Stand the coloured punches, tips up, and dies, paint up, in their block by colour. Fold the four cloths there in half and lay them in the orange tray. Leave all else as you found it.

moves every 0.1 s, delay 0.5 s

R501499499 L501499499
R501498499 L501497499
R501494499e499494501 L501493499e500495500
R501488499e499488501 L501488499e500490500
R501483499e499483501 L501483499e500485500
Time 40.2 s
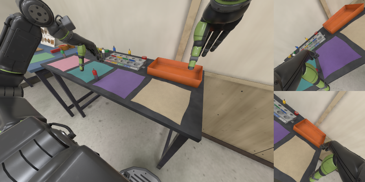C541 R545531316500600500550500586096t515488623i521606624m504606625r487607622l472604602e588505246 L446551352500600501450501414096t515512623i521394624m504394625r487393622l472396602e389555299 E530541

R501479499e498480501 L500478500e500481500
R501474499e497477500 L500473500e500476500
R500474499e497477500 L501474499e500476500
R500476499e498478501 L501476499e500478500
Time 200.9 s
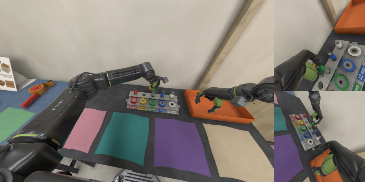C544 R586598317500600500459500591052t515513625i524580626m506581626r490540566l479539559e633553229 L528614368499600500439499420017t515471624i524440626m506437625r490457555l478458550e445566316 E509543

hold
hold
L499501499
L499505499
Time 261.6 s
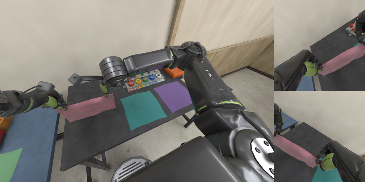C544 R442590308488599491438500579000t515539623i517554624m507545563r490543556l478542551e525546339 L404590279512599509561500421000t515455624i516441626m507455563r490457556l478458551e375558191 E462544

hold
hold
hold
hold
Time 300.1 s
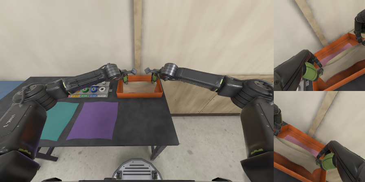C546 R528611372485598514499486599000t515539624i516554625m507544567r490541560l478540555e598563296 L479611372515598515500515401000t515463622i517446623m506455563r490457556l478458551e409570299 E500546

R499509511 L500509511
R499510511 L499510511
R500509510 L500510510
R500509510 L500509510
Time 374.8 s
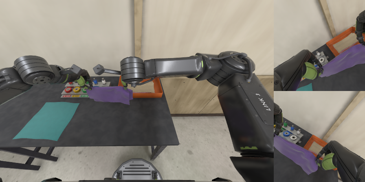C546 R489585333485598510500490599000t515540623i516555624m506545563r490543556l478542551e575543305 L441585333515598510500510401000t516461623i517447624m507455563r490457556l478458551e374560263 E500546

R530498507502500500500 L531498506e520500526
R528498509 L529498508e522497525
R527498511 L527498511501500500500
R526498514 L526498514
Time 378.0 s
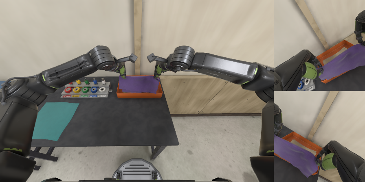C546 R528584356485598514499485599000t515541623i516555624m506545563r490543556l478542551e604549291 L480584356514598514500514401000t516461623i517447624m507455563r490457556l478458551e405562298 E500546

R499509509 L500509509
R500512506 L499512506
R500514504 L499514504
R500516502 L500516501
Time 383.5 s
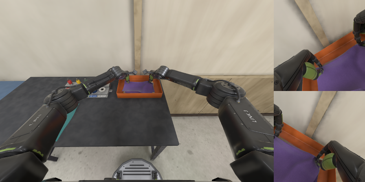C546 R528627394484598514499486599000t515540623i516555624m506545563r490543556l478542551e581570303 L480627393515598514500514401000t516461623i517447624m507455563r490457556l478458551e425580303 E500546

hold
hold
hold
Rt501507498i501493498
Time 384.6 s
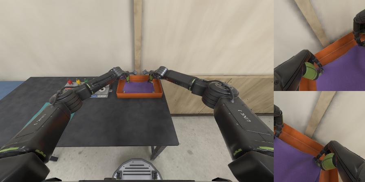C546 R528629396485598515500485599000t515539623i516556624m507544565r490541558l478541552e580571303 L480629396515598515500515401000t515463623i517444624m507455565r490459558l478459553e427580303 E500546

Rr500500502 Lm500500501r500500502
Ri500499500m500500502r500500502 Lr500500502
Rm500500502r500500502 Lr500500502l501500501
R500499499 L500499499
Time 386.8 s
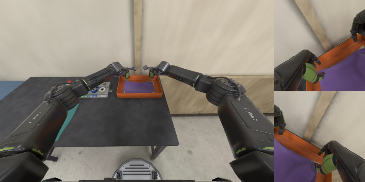C546 R528620395485598515500485599017t515525624i515569625m507543574r490540566l479539559e582567303 L480620395515598515501515401017t515475624i515431626m506456574r490460566l478461560e425575304 E500546

L499498498
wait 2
L499499496498500500500
R500499498 L499499492495500500500
L498498489492500500500
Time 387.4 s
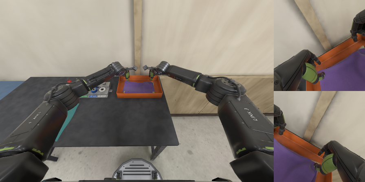C546 R528620395485598515499485599017t515525624i515569625m507543574r490540566l479539559e582567303 L480620395515598515500515401017t515475624i515431626m506456574r490460566l478461560e425575304 E500546

L497498487490500500500
L497499487490500501500
L497500486490500501500
L497499486489500500500
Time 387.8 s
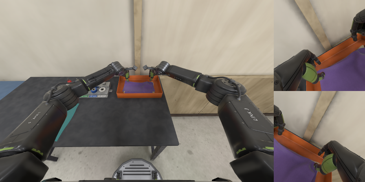C546 R528620395484598515500485599017t515525624i515569625m507543574r490540566l479539559e582567303 L479620393515598511501511401017t515475624i515431626m506456574r490460566l478461560e425575304 E500546

L496499486489500500500
L497500486490500500500
L497502487490500500500
L497509487493500500500
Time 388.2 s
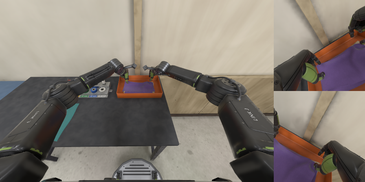C546 R528620395485598515500485599017t515525624i515569625m507543574r490540566l479539559e582567303 L478620388514599497501497400017t515475624i515431626m506456574r490460566l478461560e425573304 E500546

L498515488496501500500
L498516490
L498512493500500500500
L499507496
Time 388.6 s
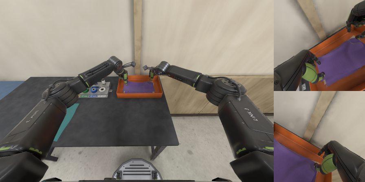C546 R528620395485598515500485599017t515525624i515569625m507543574r490540566l479539559e582567303 L477621382515597482501481402017t515475624i515431626m506456574r490460566l478461560e425572304 E500546

hold
L500499498
hold
hold
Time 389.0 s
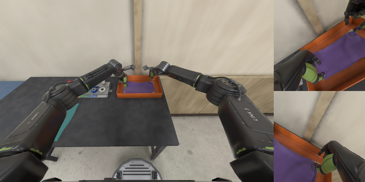C546 R528620395485598515500485599017t515525624i515569625m507543574r490540566l479539559e582567303 L476627378515596478500478402017t515475624i515431626m506456574r490460566l478461560e423576303 E500546

L500500499
L500502499
L500503499
L500503499
L500502499
L500502499
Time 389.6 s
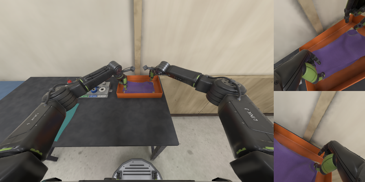C546 R528620395485598515500485599017t515525624i515569625m507543574r490540566l479539559e582567303 L476628378515597478501478402017t515475624i515431626m506456574r490460566l478461560e423576303 E500546

hold
hold
hold
L499500498
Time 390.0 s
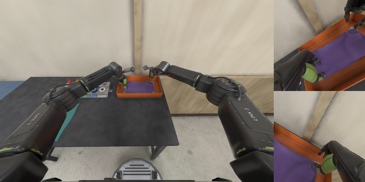C546 R528620395485598515500485599017t515525624i515569625m507543574r490540566l479539559e582567303 L476630378515596478501478402017t515475624i515431626m506456574r490460566l478461560e424577303 E500546

hold
L500501499
hold
hold
hold
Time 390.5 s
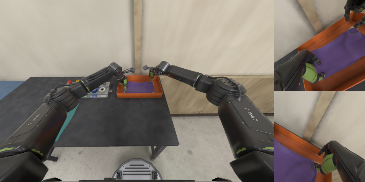C546 R528620395485598515500485599017t515525624i515569625m507543574r490540566l479539559e582567303 L476631378515597478500478402017t515475624i515431626m506456574r490460566l478461560e424578303 E500546

L499500498
L499501498
L500501499
L500501499
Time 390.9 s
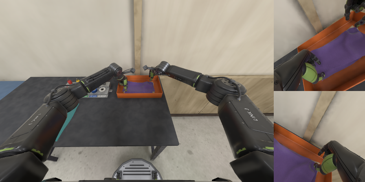C546 R528620395485598515500485599017t515525624i515569625m507543574r490540566l479539559e582567303 L476631378515597478501478402017t515475624i515431626m506456574r490460566l478461560e424578303 E500546

hold
hold
hold
hold
hold
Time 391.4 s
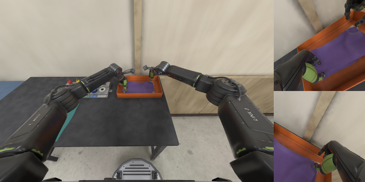C546 R528620395485598515500485599017t515525624i515569625m507543574r490540566l479539559e582567303 L476632378515597478501478402017t515475624i515431626m506456574r490460566l478461560e424578303 E500546

L500500499
hold
L500500498i500499499
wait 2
L501500498
L502499496i499499501
L502499495
L502499496e500496501
L502500496e501497501
L502500496
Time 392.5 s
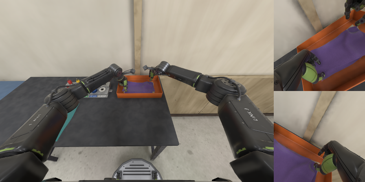C546 R528620395485598515500485599017t515525624i515569625m507543574r490540566l479539559e582567303 L476633378515597478501478402017t515475624i515431624m506456574r490460566l478461560e424578302 E500546

L503499495
hold
L501500497
Li501500500
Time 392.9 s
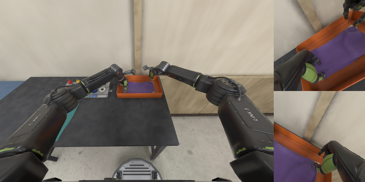C546 R528620395485598515499485599017t515525624i515569625m507543574r490540566l479539559e582567303 L477632377515597479501478402017t515475624i515431625m506456574r490460566l478461560e423577303 E500546

hold
hold
R500493495t500497500i500503500 L501492499t501503500i500496500
R500487490t500485500i500515500 L500485500t501515500i500482500
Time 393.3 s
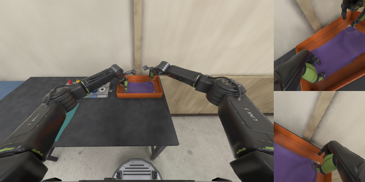C546 R528620395485598515500485599017t515525624i515569625m507543574r490540566l479539559e582567303 L478632376515597478501478402017t515475624i515431625m506456574r490460566l478461560e423578302 E500546

R499485482499500500500t500481500i500519500 L500476500501500500500t500519500i500477500
R498488474497500500500 L500471498502500500500i500485500
R498489469496500500500 L499469495504500500500i500496500
R498491468496500500500 L498470492506500500500
R498494468496500499500 L498475487506500500500
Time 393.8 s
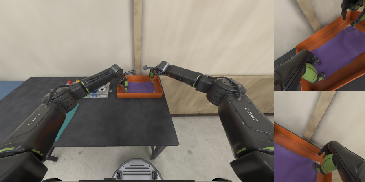C546 R528619394485598515500485599019t515523624i515570625m507543575r490540566l479539559e584565302 L478631375515596478501478402019t515477624i516429625m506456574r490460566l478461560e423577302 E500546

R497495467496500499500 L498481483506500500500
R497497467497501500500 L496488478505501500500e480497492
R496499467497502501500 L496495473503502500500e480499491
R496500467497502500500 L496498470502502499500e479501489
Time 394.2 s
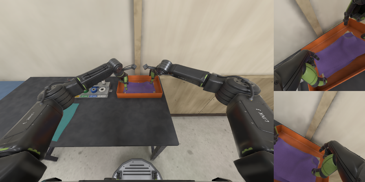C546 R527614383484598511500489599045t515506624i515588625m507543575r490540566l479539559e591562300 L478619375514597483501482402046t515494624i516411626m506456574r490460566l478461560e418572302 E500546

R496500467497502500500 L496500469502502499500e480504488
R496500467497502500500 L495500470502502500500
R496500467497501500500 L495500470502502500500
R495501468497501500500 L495501470503502500500
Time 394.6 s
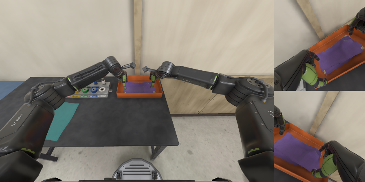C546 R526612369485599507501493600046t515505624i515588625m507543575r490540566l479539559e597561297 L477613367514599491500491400046t515495624i515412626m506456574r490460566l478461560e410571299 E500546

R495503468497502500500 L495502470503502500500
R495506468 L495506471
R495509469 L494509472
R495511470 L494511473500500500500
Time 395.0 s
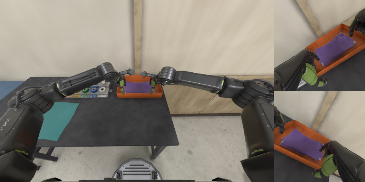C546 R524613356485599504504497600046t515505624i515588625m507543575r490540566l479539559e600561294 L476613355515599494497494400046t515495624i515412626m506456574r490460566l478461560e401573294 E500546

R494512470e499504500 L494511473e488503488
R493512470 L494512473
R493512470 L494511473501500500500
R494512469499499500500 L493512473
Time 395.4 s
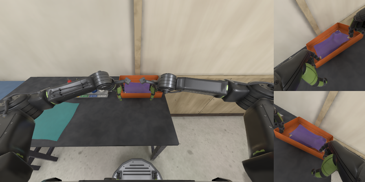C546 R522615341485599501506500600046t515505624i515588625m507543575r490540566l479539559e602563293 L473616341515599497495497400046t515495624i515412626m506456574r490460566l478461560e395575288 E500546

R494511470 L494511474
R496509476 L496509479
R497506484 L497506486500500500500
R499503492 L499502493
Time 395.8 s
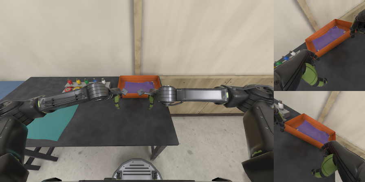C546 R520620330485599501506500600046t515505624i515588625m507543575r490540566l479539559e601566294 L471621331514599497495498400046t515495624i515412626m506456574r490460566l478461560e390577283 E500546

L500500497
R500499499
hold
hold
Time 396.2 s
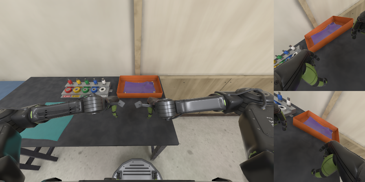C546 R518625319485599501505500600046t515505624i515588625m507543575r490540566l479539559e600570294 L469625322514599498495499400046t515495624i515412626m506456574r490460566l478461560e386580278 E500546

B500504500
B500510500
B500517500
B499524500
B499531500
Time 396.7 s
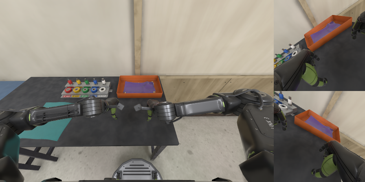C546 R517626318485599500505501600046t515505624i515588625m507543575r490540566l479539559e599570294 L468626320514599498495499400046t515495624i515412626m506456574r490460566l478461560e386580278 E500546

B499537500
R499499499 B500542501
B499547501
B499552500
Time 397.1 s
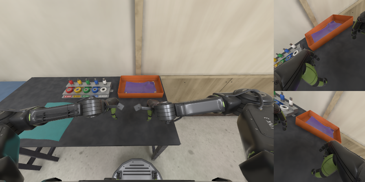C546 R517626318485599500505501600046t515505624i515588625m507543575r490540566l479539559e597570294 L468626320514599498495499400046t515495624i515412626m506456574r490460566l478461560e383580277 E500546

B499557500
B499560500
B499563500
B499565500
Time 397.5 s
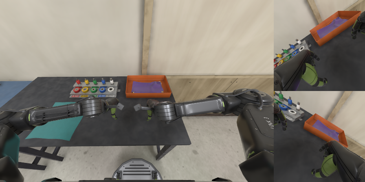C546 R517626318485599500505500600046t515505624i515588625m507543575r490540566l479539559e596570294 L468626321514599498495499400046t515495624i515412626m506456574r490460566l478461560e383580278 E500546

B499566501
B499566501
B499566500
B499565500
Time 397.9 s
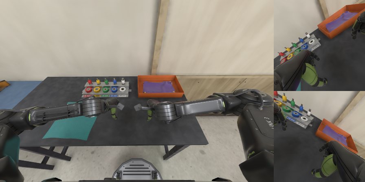C546 R517626318485599500505501600046t515505624i515588625m507543575r490540566l479539559e596570294 L468626320514599498495499400046t515495624i515412626m506456574r490460566l478461560e382580278 E500546

B499563500
B499561501
B499558501
B499553500
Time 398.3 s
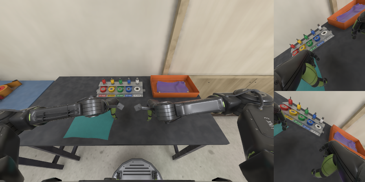C546 R517626318485599500505501600046t515505624i515588625m507543575r490540566l479539559e596570294 L469626320514599498495499400046t515495624i515412626m506456574r490460566l478461560e383580278 E500546

B499548500
B499544500
B500538500
B500532500
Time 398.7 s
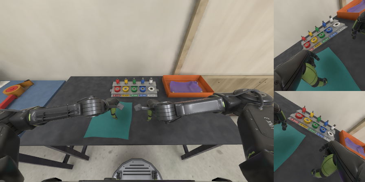C546 R517626318485599500505501600046t515505624i515588625m507543575r490540566l479539559e597570294 L469626320515599498495499400046t515495624i515412626m506456574r490460566l478461560e384580278 E500546

B499525500
B499518500
B500511500
hold
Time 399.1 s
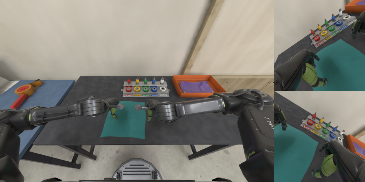C546 R518626318485599500505500600046t515505624i515588625m507543575r490540566l479539559e598570294 L469626320515599498495499400046t515495624i515412626m506456574r490460566l478461560e385580278 E500546

hold
hold
hold
hold
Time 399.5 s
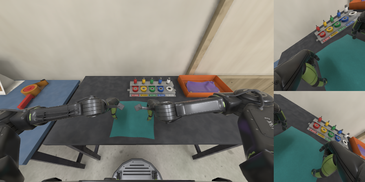C546 R518626318485599500505500600046t515505624i515588625m507543575r490540566l479539559e601570294 L469626320515599498495499400046t515495624i515412626m506456574r490460566l478461560e387580278 E500546

R500502499 L500502499
R502506498 L502506498
R504510498 L504509498
R505512497 L505511498
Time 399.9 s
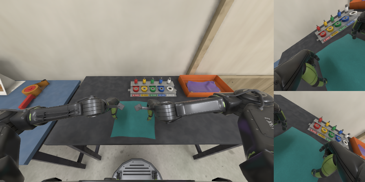C546 R517626318485599500505501600046t515505624i515588625m507543575r490540566l479539559e599570294 L468626320514599498495499400046t515495624i515412626m506456574r490460566l478461560e386580278 E500546

R505512497 L504512497
R504512498 L504512497
R503509498 L503509498
R502507498 L502506499
